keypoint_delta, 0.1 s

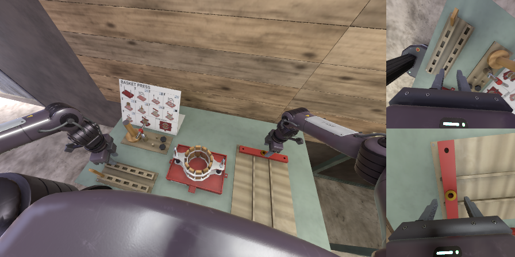R 419 705 355, 0 100 0, -25 0 -97, 66. L -356 584 248, 1 100 0, -15 0 99, 30. Base. Camera 791, 0 82 58, 100 0 0

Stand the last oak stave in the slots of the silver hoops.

R500500500 L449511492506500500491500499
